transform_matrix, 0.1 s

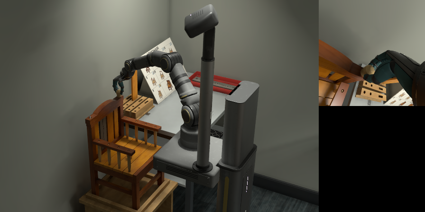R 609 -198 524, -1 -2 -100, 96 -30 -1, 23, tips 12 22 104, 17 58 105, 3 56 105. Base. Camera -818 1865 1782, 44 -76 -47, -87 -50 0
matrix: 0.295 0.955 -0.011 0.609 0.955 -0.295 -0.016 -0.198 -0.019 -0.006 -1.000 0.524; gripper: 0.023; thumb: 0.012 0.022 0.104; index: 0.017 0.058 0.105; middle: 0.003 0.056 0.105
base: 0.000 0.000 0.000

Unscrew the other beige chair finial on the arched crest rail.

matrix: -0.239 0.971 -0.001 0.611 0.971 0.239 -0.007 -0.198 -0.007 -0.002 -1.000 0.525; gripper: 0.008; thumb: 0.013 0.033 0.102; index: 0.017 0.050 0.104; middle: 0.003 0.052 0.104
